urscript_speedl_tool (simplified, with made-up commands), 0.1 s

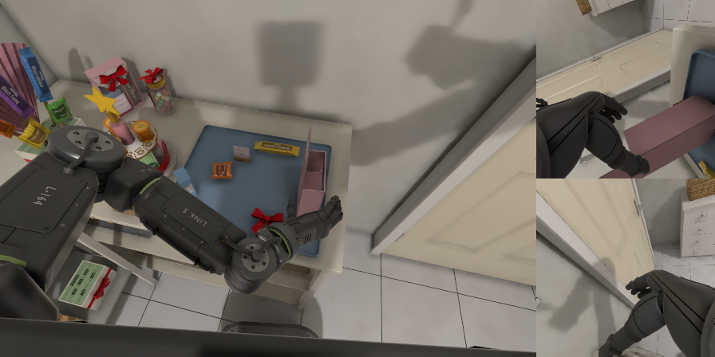R 365 170 275, -9 50 86, 90 42 -15, 81, tips 13 -10 103, 18 89 104, 3 90 105, -11 90 102, -24 88 86. L 90 477 252, 13 37 92, -99 0 14, 70, tips 13 2 104, 18 -80 106, 3 -81 105, -10 -81 102, -23 -81 89. Base. Head 3 56. Camera 630, 0 83 56, 100 0 0

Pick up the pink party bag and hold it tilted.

right: speedl(in_tool([0.000, 0.000, 0.000, 0.00, 0.00, 0.00]), a=5)
right: rq_move(0)
right: set_thumb([0.000, 0.000, 0.000])
right: set_index([0.000, 0.000, 0.000])
right: set_middle([0.000, 0.000, 0.000])
right: set_ring([0.000, 0.000, 0.000])
right: set_little([0.000, 0.000, 0.000])
left: speedl(in_tool([0.002, -0.002, 0.005, 0.00, 0.00, 0.00]), a=5)
left: rq_move(35)
left: set_thumb([-0.001, -0.010, 0.005])
left: set_index([0.000, 0.000, 0.000])
left: set_middle([0.000, 0.009, 0.000])
left: set_ring([0.000, 0.016, -0.001])
left: set_little([0.000, 0.000, 0.000])
set_base([0.000, 0.000, 0.00])
set_head([0.00, 0.00])
